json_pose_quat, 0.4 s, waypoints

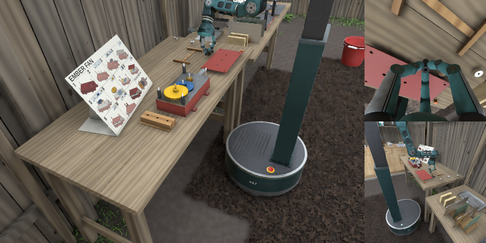R 437 -1 878, 0 -1 -100, -1 -100 1, 12, tips 0 -13 152, 12 7 152, -14 8 152. Base. Camera -153 1335 1543, 39 -66 -64, -88 -46 -6
{"arm": {"position": [0.437, -0.001, 0.878], "rotation": [0.003, 1.000, -0.004, 0.002], "gripper": 0.012, "thumb": [0.000, -0.013, 0.152], "index": [0.012, 0.007, 0.152], "middle": [-0.014, 0.008, 0.152]}, "base": [0.000, 0.000, 0.000]}

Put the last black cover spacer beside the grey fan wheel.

{"arm": {"position": [0.389, 0.124, 0.950], "rotation": [0.003, 1.000, -0.004, 0.001], "gripper": 0.000, "thumb": [0.000, -0.005, 0.148], "index": [0.003, 0.002, 0.146], "middle": [-0.004, 0.002, 0.146]}}
